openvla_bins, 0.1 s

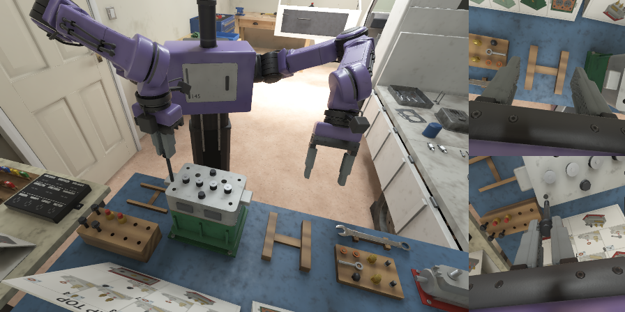R -170 -15 533, -3 76 65, 93 26 -27, 16. L 214 47 513, -15 96 24, -96 -20 19, 68. Base. Camera 701, 3 -76 -65

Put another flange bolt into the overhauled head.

128 130 130 128 128 128 1 128 128 128 128 128 128 184 128 128 128
